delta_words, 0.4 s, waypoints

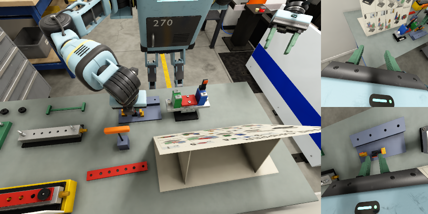R -96 488 328, -3 95 30, 100 1 6, 24. L 444 339 508, -35 63 -69, -89 1 46, 60. Base. Camera 566, 2 82 57, 100 -2 0

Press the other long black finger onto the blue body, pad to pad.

R right 1 down 24 away 7 tipaway 0 L right 0 tipaway 0 B500500500
